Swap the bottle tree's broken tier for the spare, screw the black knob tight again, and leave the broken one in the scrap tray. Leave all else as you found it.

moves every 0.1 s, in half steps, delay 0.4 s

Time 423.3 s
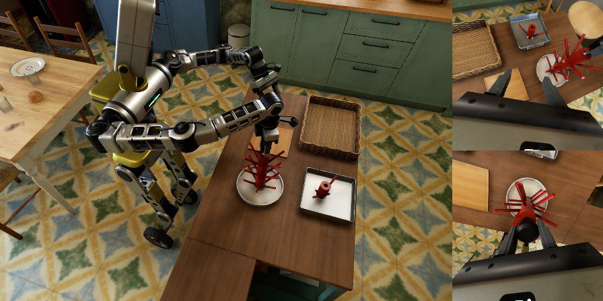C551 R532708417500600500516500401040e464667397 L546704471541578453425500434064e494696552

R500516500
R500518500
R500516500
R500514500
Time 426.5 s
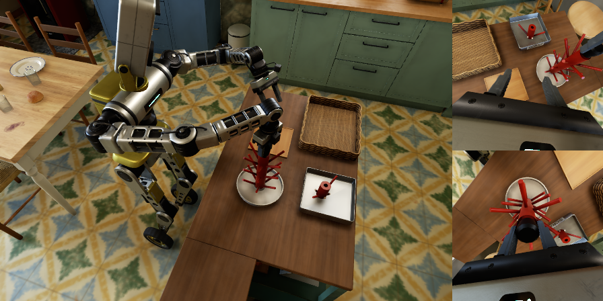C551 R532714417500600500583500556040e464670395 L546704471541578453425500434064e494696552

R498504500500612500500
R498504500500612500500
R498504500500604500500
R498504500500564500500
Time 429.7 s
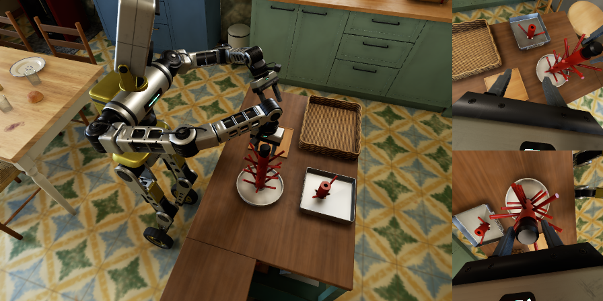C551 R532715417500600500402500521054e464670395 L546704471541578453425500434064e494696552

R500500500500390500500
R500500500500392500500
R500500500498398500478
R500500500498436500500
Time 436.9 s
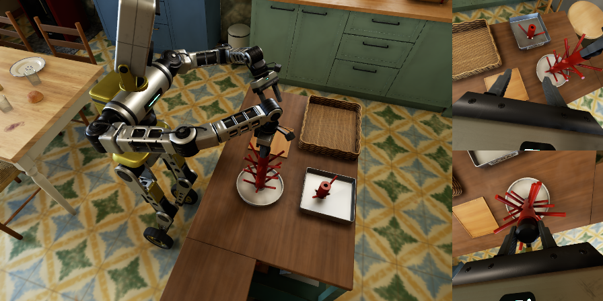C551 R532715417500600500446500416041e464670394 L546704471541578453425500434064e494696552

R498500498500612500500
R498500498500612500500
R498500498500612500500
R498500498500614500500
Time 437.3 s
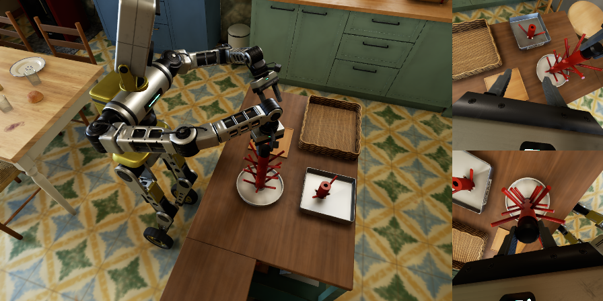C551 R532715418500600500400500494041e464670395 L546704471541578453425500434064e494696552

R498500498500614498500
R498500498500612498500
R498500498500612498500
R496500498500614500500
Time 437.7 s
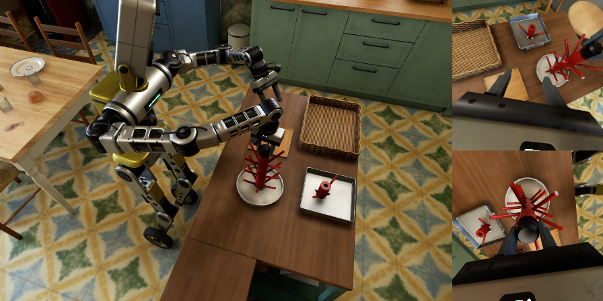C551 R532715418499600500429500570041e464670395 L546704471541578453425500434064e494696552

R496500498500614500500
R496500498500612500500
R496500498500612500500
R496500500500612500500
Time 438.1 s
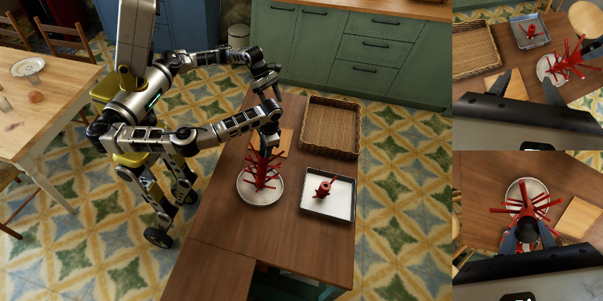C551 R532715417500600500493500600041e464670395 L546704471541578453425500434064e494696552

R496500500500612500500
R498500500500612500500
R498500500500612500500
R498500500500612500500
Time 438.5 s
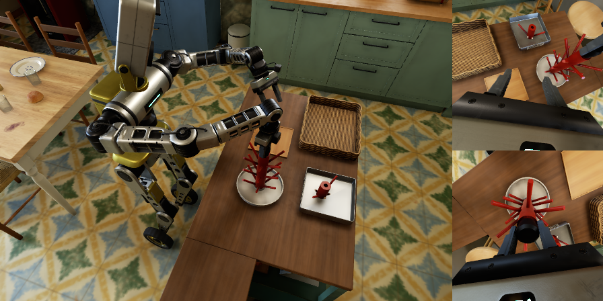C551 R532715417500600500569500572041e464671395 L546704471541578453425500434064e494696552

R498500500500614498500
R498500500500612498500
R498500500500612500500
R498500500500604498500
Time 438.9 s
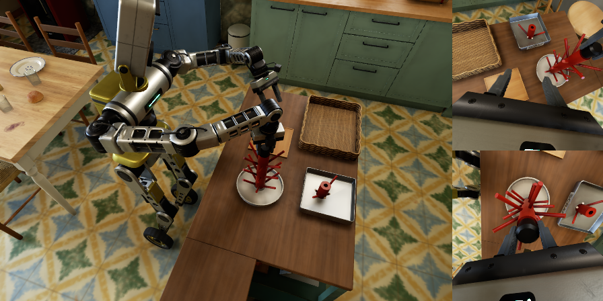C551 R532715417500600500600500497041e464671395 L546704471541578453425500434064e494696552

R498500500500564498500
R498500500500524500500
hold
hold
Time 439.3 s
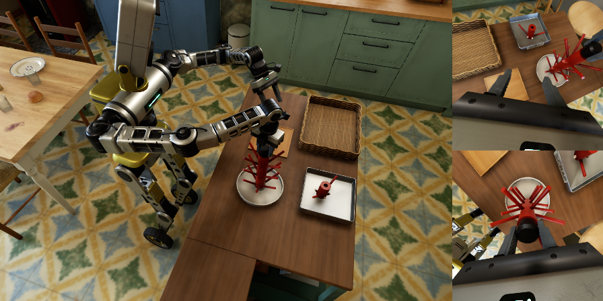C551 R532715417500600500566500425041e464671395 L546704471541578453425500434064e494696552

R498500500498498500513
R498500500498490500500
R500500500500454500500
R500500498500414500500
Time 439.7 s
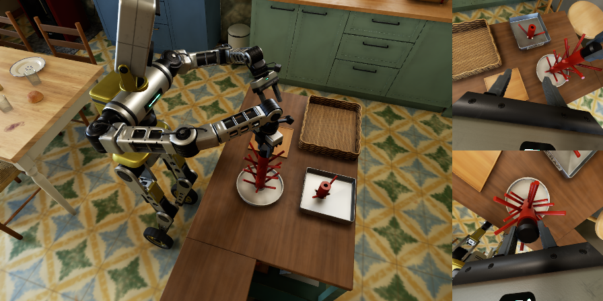C551 R532715417500600500558500419044e464671395 L546704471541578453425500434064e494696552

R500500500500394500500
R500500500500390500500
R500500500500390500500
R500500500500390500500
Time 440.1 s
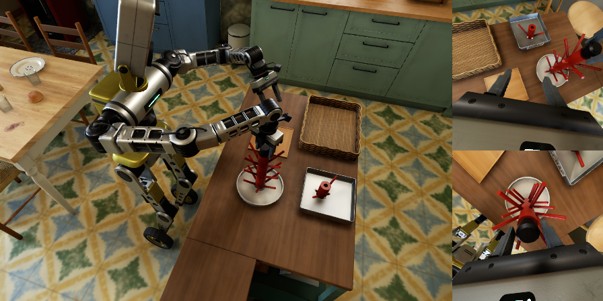C551 R532715417500600500582500443054e464671394 L546704471541578453425500434064e494696552

R500500500500390500500
R500500500500390500500
R502500500500392500500
R502500500500392500500
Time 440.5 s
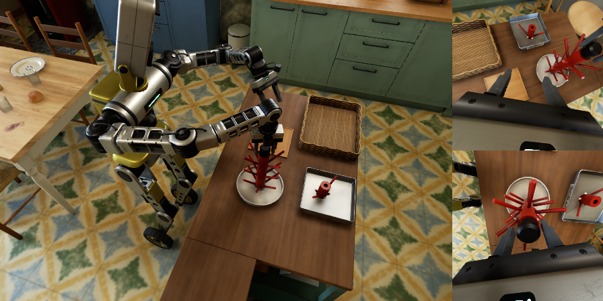C551 R532715417500600500597500523054e464670394 L546704471541578453425500434064e494696552

R500500500500390500500
R500500500498390500500
R500500500498390500500
R500500500500390500500
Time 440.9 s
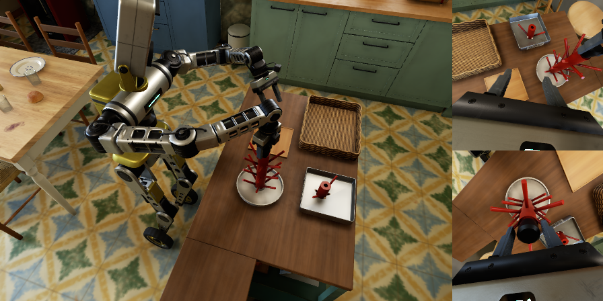C551 R532715417500600501549499587054e464670394 L546704471541578453425500434064e494696552

R500500500500390500500
R500500500500392500500
R500500500500392500500
R500500500500390502500
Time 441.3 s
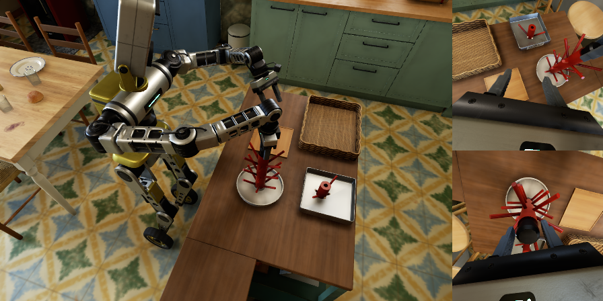C551 R532715417500600500468500595054e464670394 L546704471541578453425500434064e494696552

R500500500500390502500
R500500500500390500500
R500500500500390500500
R500500500500390500500
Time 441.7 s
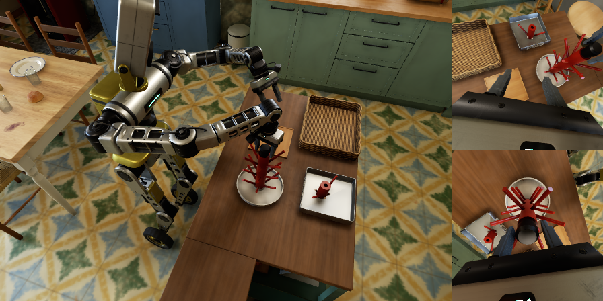C551 R532715417500600500409500541054e464670394 L546704471541578453425500434064e494696552

R500500502500390500500
R500500500500390500500
R500500500500392500500
R500500500500398500479
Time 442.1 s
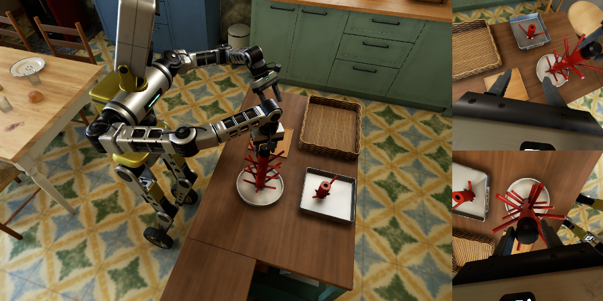C551 R532715417500600500408500460054e464670394 L546704471541578453425500434064e494696552

R500500500500436500500
R500500500500484500500
R500500498500542500500
R500500498500588500500
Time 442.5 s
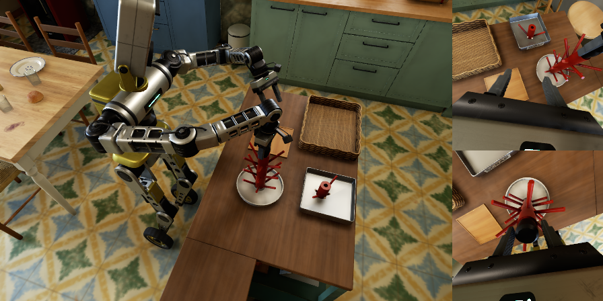C551 R532715417500600500472500404041e464670394 L546704471541578453425500434064e494696552

R500500498500608500500
R500500498500610500490
R498500498500610500500
R498500496500612500500e502508498
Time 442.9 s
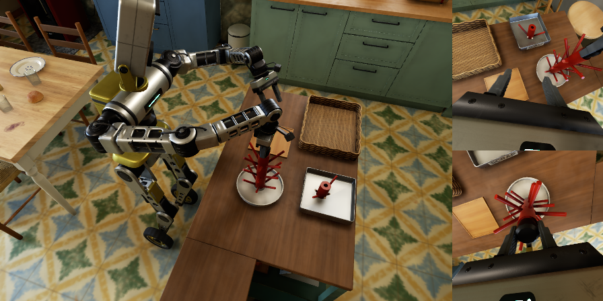C551 R532715418500600500445500416040e464670394 L546704471541578453425500434064e494696552

R498500496500612500500
R498500496500612500500
R498500496500612500500
R498500496500612500500
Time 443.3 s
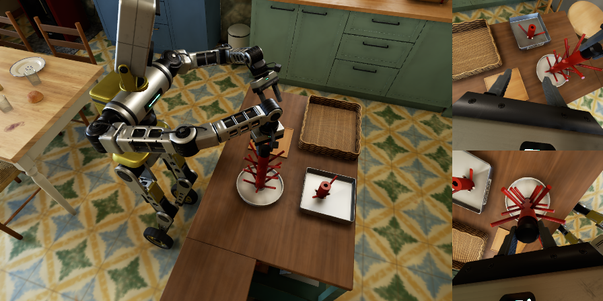C551 R532715418500600500401500484040e464670395 L546704471541578453425500434064e494696552

R496500496500612500500
R496500498500612500500
R496500498500610498500
R496500498500610498500
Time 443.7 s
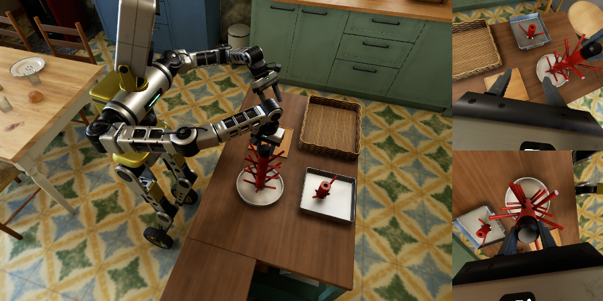C551 R532715418500600500429500570040e464671395 L546704471541578453425500434064e494696552

R496500498500612500500
R498500498500612500500
R496500498500610500500
R496500500500610498500
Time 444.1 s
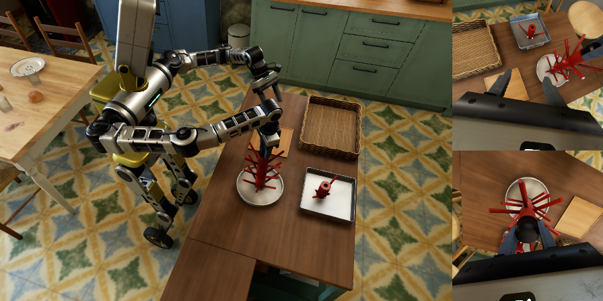C551 R532715418500600500494500600040e464671395 L546704471541578453425500434064e494696552

R496500500500612498500
R498500500500612500500
R498500500500610500500
R496500500500610498500
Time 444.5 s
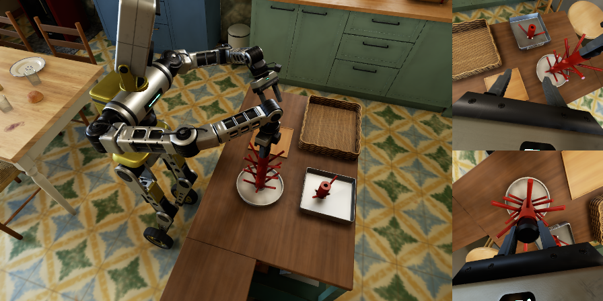C551 R532715417500600500570500572040e464671394 L546704471541578453425500434064e494696552

R498500500500610498500
R498500500500610500500
R498500500500612498500
R498500500500604498500
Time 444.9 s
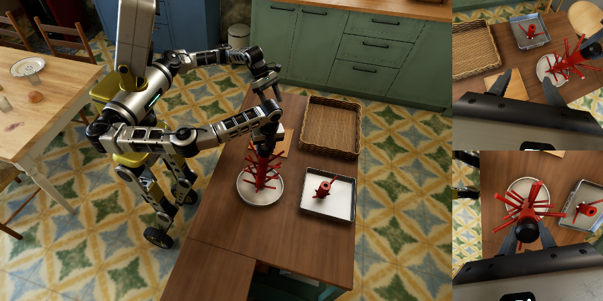C551 R532716417500600500599500486040e464671394 L546704471541578453425500434064e494696552

R500500500500564500500
hold
hold
hold
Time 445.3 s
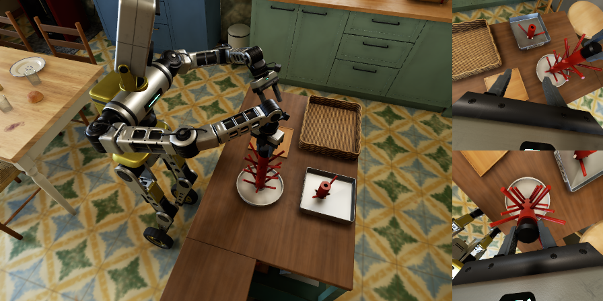C551 R532716417500600500561500421040e464671394 L546704471541578453425500434064e494696552

R500500500498500500514
R500500500498492500500
R500500500500454500500
R500500500500414500500
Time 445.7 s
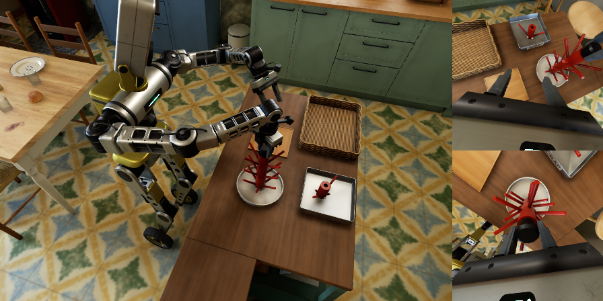C551 R532716417500600500558500419040e464671395 L546704471541578453425500434064e494696552

R500500500500396500500
R500500500500392500500
R500500500500392500500
R500500500500392500500
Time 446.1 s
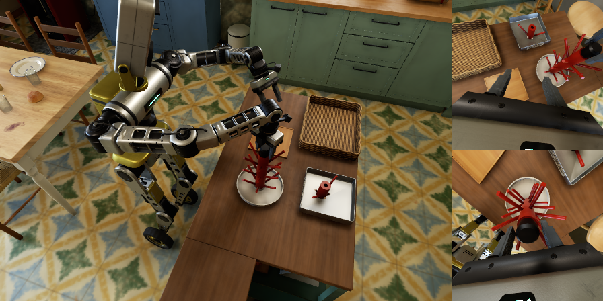C551 R532716417500600500582500442054e464671394 L546704471541578453425500434064e494696552

R500500500500392500500
R500500500500394500500
R500500500500394500500
R500500500500392500500
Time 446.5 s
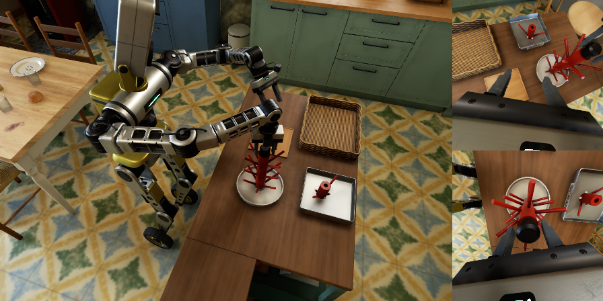C551 R532716417500600500595500530054e464671394 L546704471541578453425500434064e494696552

R500500500500392500500
R500500500500394500500
R500500500500394500500
R500500500500392500500
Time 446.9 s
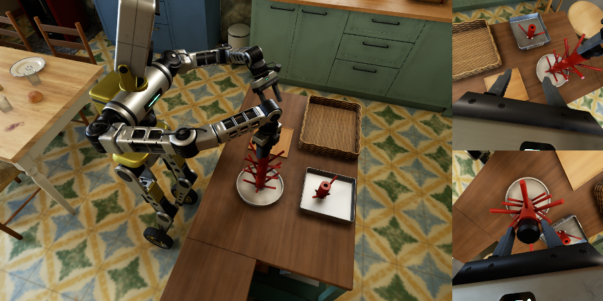C551 R532716417500600500552500585054e464671394 L546704471541578453425500434064e494696552

R500500500500392500500
R500500500500394500500
R500500500500394500500
R500500500500392500500
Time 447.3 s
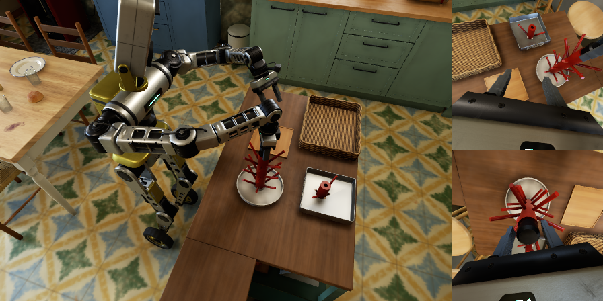C551 R532716417500600500474500597054e464670394 L546704471541578453425500434064e494696552

R500500500500392500500
R500500500500392500500
R500500500500392500500
R500500500500394500500
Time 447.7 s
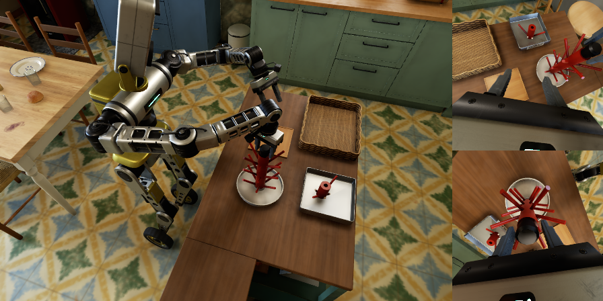C551 R532716417500600500412500548054e464670394 L546704471541578453425500434064e494696552

R500500500500394500500
R500500500498392500500
R500500500498392500500
R500500500500400502478
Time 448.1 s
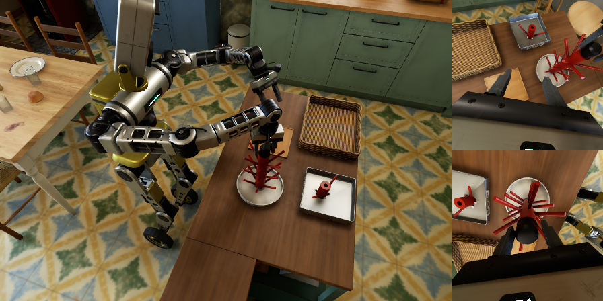C551 R532716417500600500405500469054e464670394 L546704471541578453425500434064e494696552

R500500500500438502500
R500500498500484500500
R500500498500538500500
R500500498500582500500
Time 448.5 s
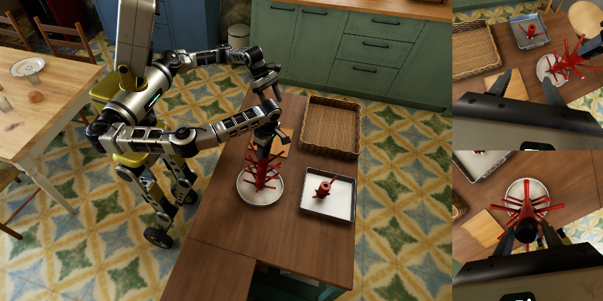C551 R532716417500600500456500410041e464670394 L546704471541578453425500434064e494696552

R500500498500600500500
R500500498500602500500
R500500498500604500500
R498500496500604500500
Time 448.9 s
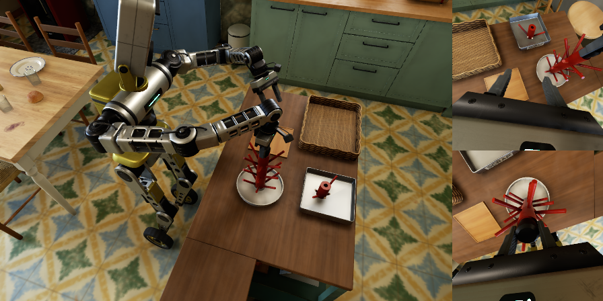C551 R532716418500600500438500421041e464670395 L546704471541578453425500434064e494696552

R498500496500604498500e502508492
R498500496500604498500
R498500496500604498500
R498500496500604500500
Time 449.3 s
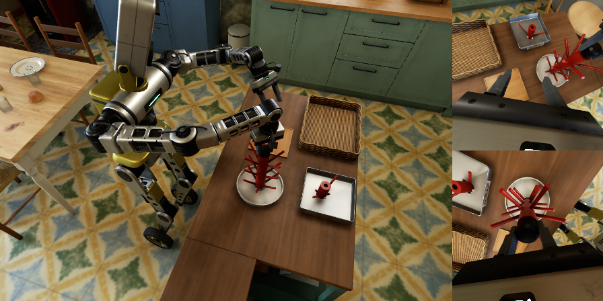C551 R532716418499600500400499496041e464670395 L546704471541578453425500434064e494696552

R498500496500604500500
R496500498500604498500
R496500498500604500500
R496500498500604500500
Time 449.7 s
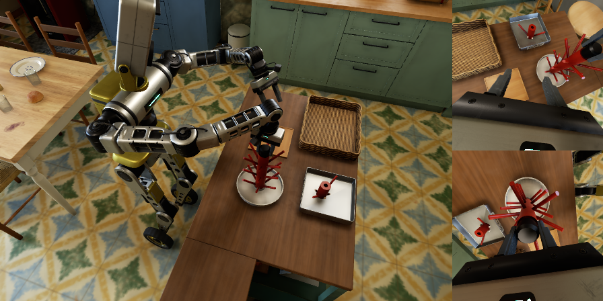C551 R532716418499600500420499559041e465671395 L546704471541578453425500434064e494696552

R496500498500604500500
R496500498500602500500
R496500498500602500500
R496500500500602500500
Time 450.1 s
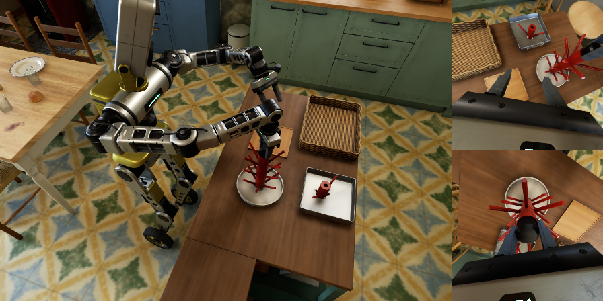C551 R532716418500600501484499599041e464671394 L546704471541578453425500434064e494696552

R496500500500590500500
R496500500500576500500
R496500500500572500500
R496500500500572500500
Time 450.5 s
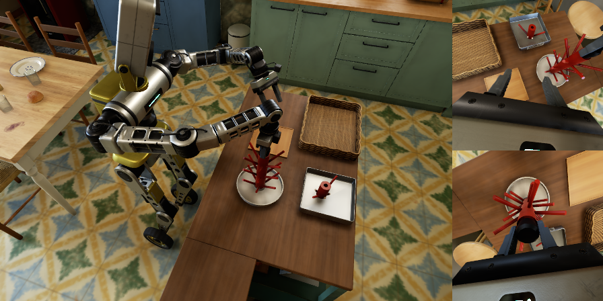C551 R532716417500600500564499577041e464671394 L546704471541578453425500434064e494696552

R496500500500570500500
R496500502500566500500
R496500502500544500500
hold
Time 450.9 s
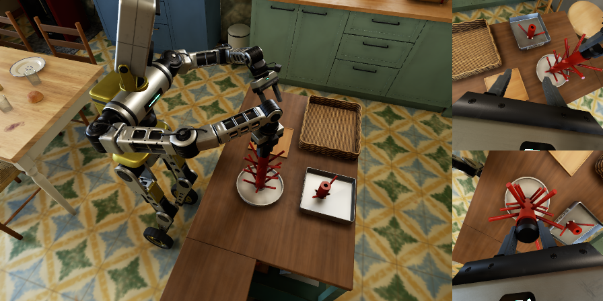C551 R532716417500600500594500535041e464671394 L546704471541578453425500434064e494696552

hold
hold
R498500498500506500530
R498498498
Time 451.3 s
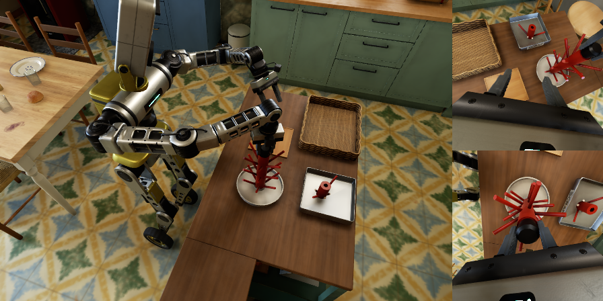C551 R532716417501600500599499513040e464671394 L546704471541578453425500434064e494696552

R498494500
R500486502
R500476500 L500500500
R498466498
R494460490500502496500
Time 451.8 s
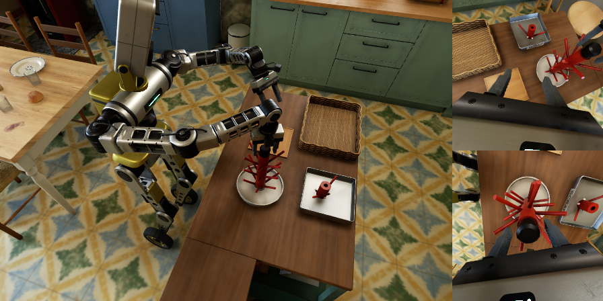C551 R532715417501600500599500511070e464671394 L546704470541578453425500434064e494696552

R487460481500506492500
R473466463500510488500
R464472449499512482500
R454478436499514476500e452512386
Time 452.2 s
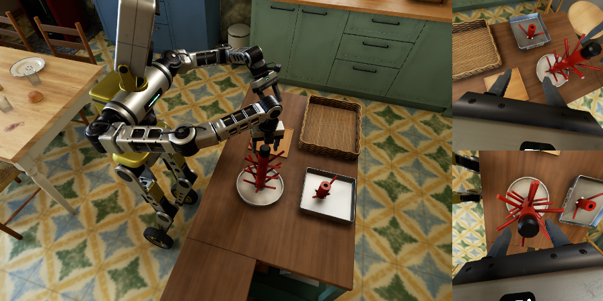C551 R532710417501600500599499510070e464667393 L546704471541578453425500434064e494696552

R449480430499516474500e438516388
R447482426499518474500
R447482426499518474500
R452486434499516476500
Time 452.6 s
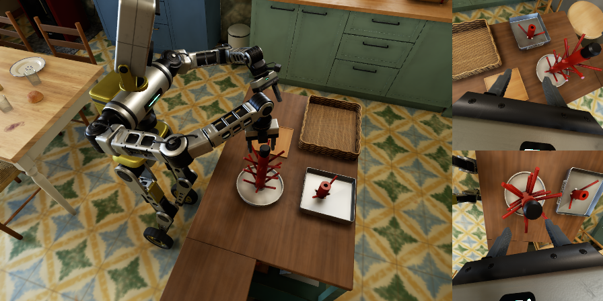C551 R525702408513599498599487503070e456667372 L546704470541578453425500434064e494696552

R460488444499512480500
R471490461499508486500
R483494475500506492500
R492498488
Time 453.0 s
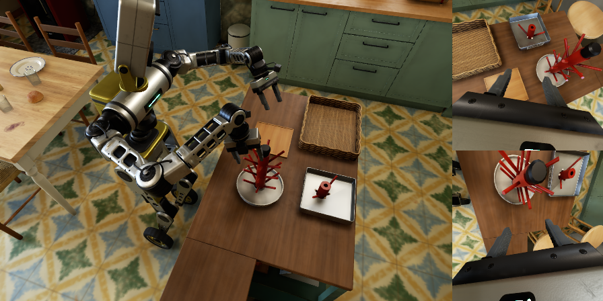C551 R512698390535593494593464489070e440669352 L546703470541578453425500434064e494697552

hold
hold
hold
hold
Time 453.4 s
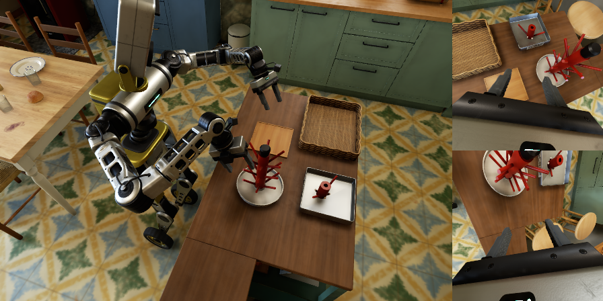C551 R508696384542590492589457484070e432671346 L546704471541578453425500434064e494697552

hold
hold
hold
hold
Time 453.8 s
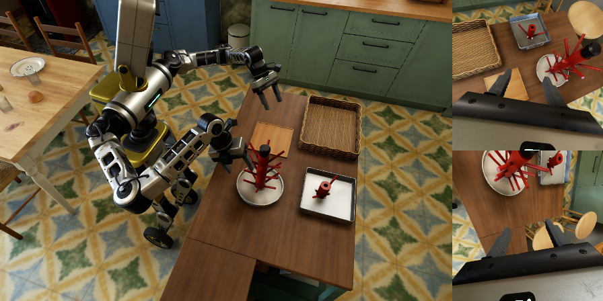C551 R508696384541591492589458484070e433671346 L546704471541578453425500434064e494696552

hold
hold
hold
hold
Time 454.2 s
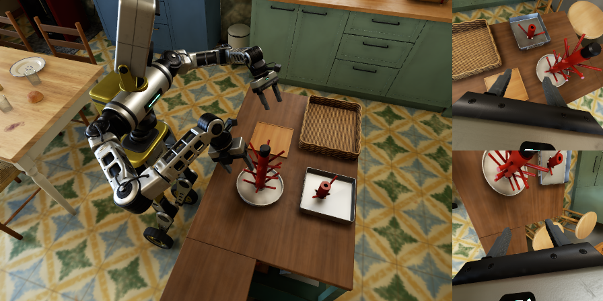C551 R508696384541591492589458485070e433670346 L546704471541578453425500434064e494696552

done
